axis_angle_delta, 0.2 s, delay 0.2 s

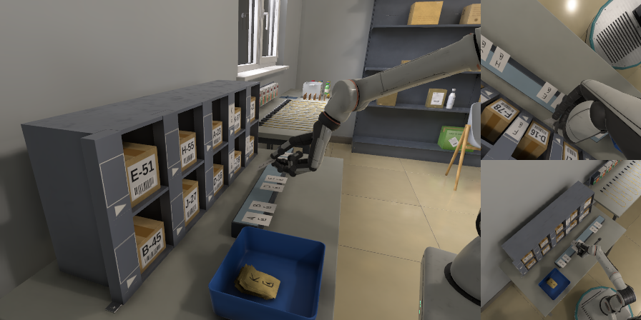R 636 -64 153, 91 21 -36, -35 -9 -93, 1, tips 21 55 176, 34 77 178, 9 78 178, -14 57 91, -30 55 82. Base. Camera 286 750 485, 48 -80 -36, -85 -52 1

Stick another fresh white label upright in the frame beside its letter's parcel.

position: 3.4 -6.4 4.6; rotation: 0.21 -0.98 -0.05 9.2; gripper: 0.1; thumb: 0.0 -0.1 0.0; index: 0.0 0.0 0.0; middle: 0.0 0.0 0.0; ring: 0.0 0.0 0.0; little: 0.1 0.0 0.1
base: 0.0 0.0 0.0
